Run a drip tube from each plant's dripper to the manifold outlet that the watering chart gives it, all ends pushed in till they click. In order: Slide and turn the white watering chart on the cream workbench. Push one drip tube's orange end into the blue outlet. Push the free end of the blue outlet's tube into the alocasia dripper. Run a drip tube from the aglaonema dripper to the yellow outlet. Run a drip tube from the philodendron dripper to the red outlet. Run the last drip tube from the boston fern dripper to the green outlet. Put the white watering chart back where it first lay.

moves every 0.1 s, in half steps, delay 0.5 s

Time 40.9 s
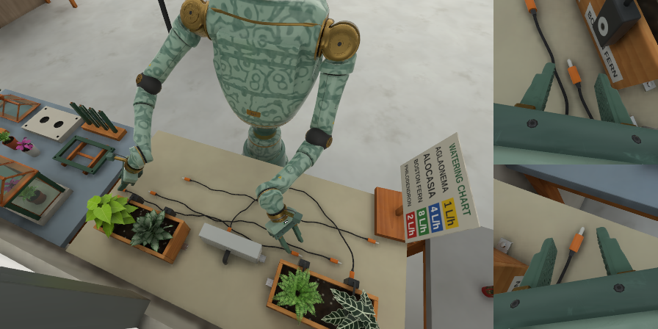C557 R361714367432571483476500597050e400647443 L538713301543571444420500439049e562669386

R489534487500510500500 L507536480
R493530492500506500500 L503532486
R497524497 L502526493501500502500
R500520500498502501500 L502522499
R500516500 L500516500
R500512500 L500514500
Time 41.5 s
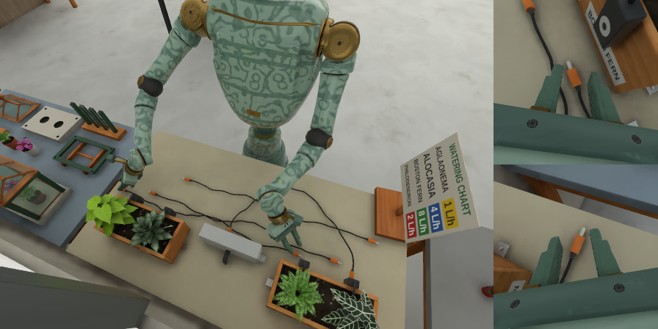C557 R359718366431571486480500598035e404648437 L539718299543571444421500439031e561667383

R502506499
hold
hold
L501500502500500500469
hold
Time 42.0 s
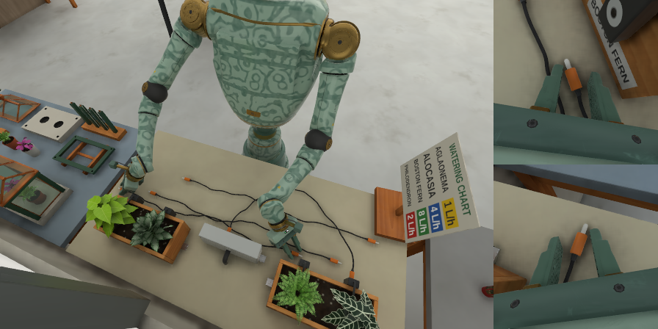C557 R358724365431571487482501598035e407649434 L540724297543571444421500439031e560666381

hold
hold
L497500503
L479498513
L463496521
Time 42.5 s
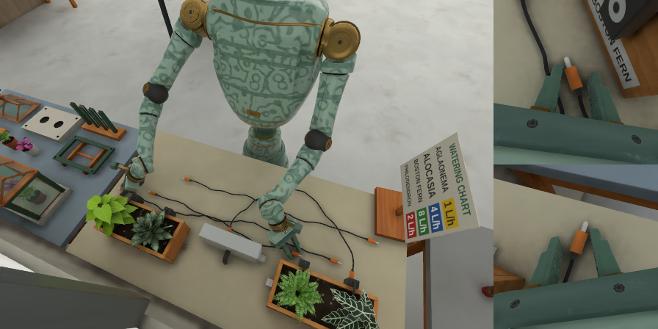C557 R359725365431571487482501598035e408649433 L539725297543571444421500439014e560666381

L470496516
hold
hold
R500498500500500500465
hold
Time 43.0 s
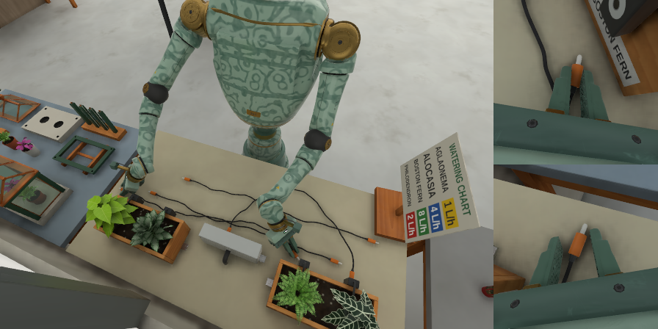C557 R359725365431571487482501598035e408649433 L538725298543571444421500439013e559666382

hold
hold
hold
hold
hold
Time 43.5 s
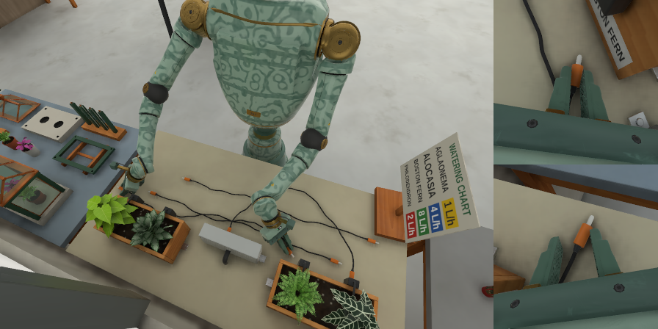C557 R358725365431571487482501598035e408649433 L534724300543571444421500439013e556666383

hold
hold
hold
hold
hold
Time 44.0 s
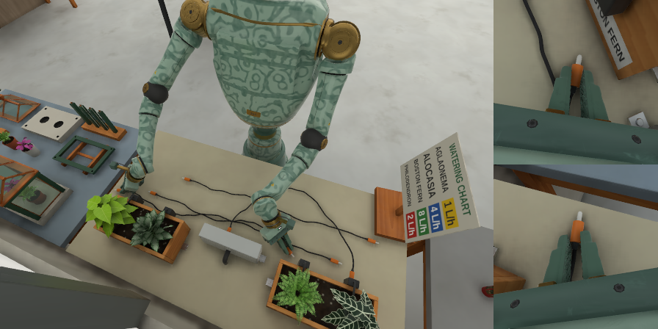C557 R358725365431571487482501598012e408649433 L534724300543571444421500439013e556666383

R501500502500500500527
hold
hold
hold
R500498500
hold
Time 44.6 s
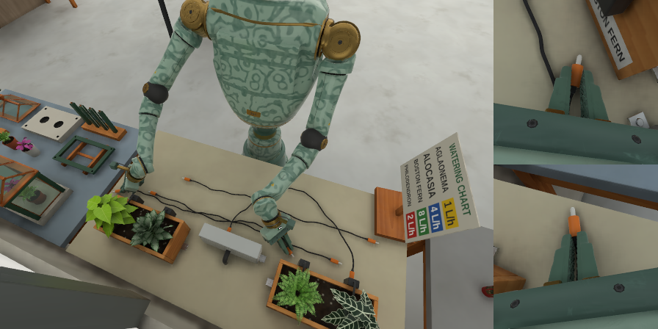C557 R358725365431571487482501598007e408649433 L534724300543571444421500439013e556666383

hold
R491500499
R482500498502498499500
R478500500502496499500
R478500500500496500500
